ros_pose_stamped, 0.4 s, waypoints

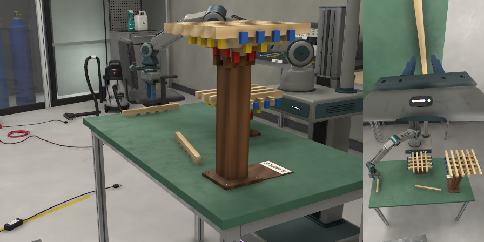R 562 -440 857, 0 1 -100, 6 -100 -1, 40. Base. Camera 1369 1476 1293, -44 -86 -26, -89 45 -1
pose: {position: {x: 0.5617, y: -0.4399, z: 0.8574}, orientation: {x: -1.000, y: -0.028, z: -0.002, w: 0.003}}
gripper: {position: 0.0405}
base: {forward: 0.0000, left: 0.0000, turn_left: 0.000}

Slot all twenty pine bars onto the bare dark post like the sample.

pose: {position: {x: 0.5628, y: -0.4384, z: 0.7992}, orientation: {x: -1.000, y: -0.028, z: -0.002, w: 0.002}}
